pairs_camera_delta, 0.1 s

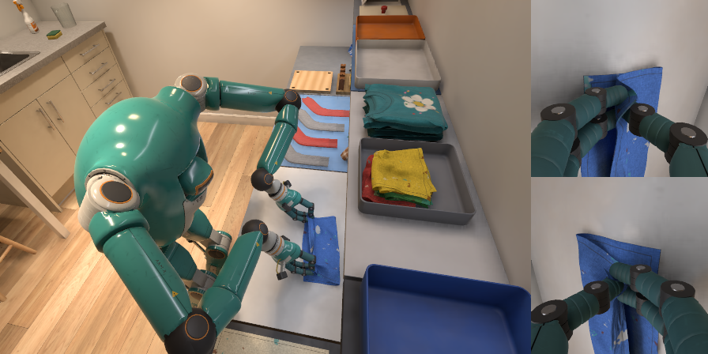R 134 277 897, 69 55 47, -71 43 55, 0, tips 0 -5 143, 12 0 146, -12 4 146. L 153 137 1033, 69 55 46, 71 -44 -55, 0, tips 0 6 145, 12 -1 146, -12 -1 147. Base. Camera 877, -7 -70 -71

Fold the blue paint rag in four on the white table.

R: position x=+1 y=+2 z=-1 rotation rx=+0.0 ry=+0.3 rz=+0.3 grip=+1 thumb thumb_x=+0 thumb_y=-7 thumb_z=-1 index index_x=+0 index_y=+11 index_z=-2 middle middle_x=+0 middle_y=+7 middle_z=-2 | L: position x=+0 y=-1 z=+1 grip=+1 thumb thumb_x=+0 thumb_y=+5 thumb_z=-3 index index_x=+0 index_y=-9 index_z=-2 middle middle_x=+0 middle_y=-9 middle_z=-3 | base forward=+0 left=+0 turn_left=+0.0
